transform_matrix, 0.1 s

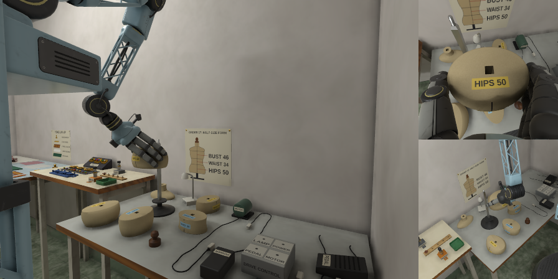R 577 -6 291, 58 -39 -71, -55 -83 0, 152, tips 0 -96 174, 30 88 179, 0 96 176, -30 90 179. Camera -273 -475 415, 97 23 -6, 23 -97 0
matrix: 0.594 -0.555 0.583 0.577 -0.393 -0.832 -0.391 -0.006 0.702 0.003 -0.712 0.291; gripper: 0.152; thumb: 0.000 -0.096 0.174; index: 0.030 0.088 0.179; middle: 0.000 0.096 0.176; ring: -0.030 0.090 0.179

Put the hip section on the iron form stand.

matrix: 0.587 -0.569 0.576 0.591 -0.404 -0.822 -0.401 0.038 0.702 0.003 -0.712 0.305; thumb: 0.000 -0.069 0.183; index: 0.030 0.079 0.182; middle: 0.000 0.075 0.183; ring: -0.030 0.075 0.184
